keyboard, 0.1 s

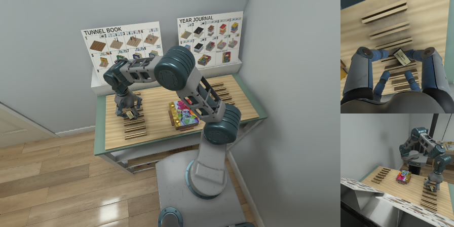R -221 654 425, 0 100 0, -68 0 74, 68, tips 0 -44 157, 43 0 158, 0 43 158, -44 0 157. Base. Head -10 58. Camera 739, 0 85 53, 100 0 0

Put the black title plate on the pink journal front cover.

> a5 f4 s1 e1
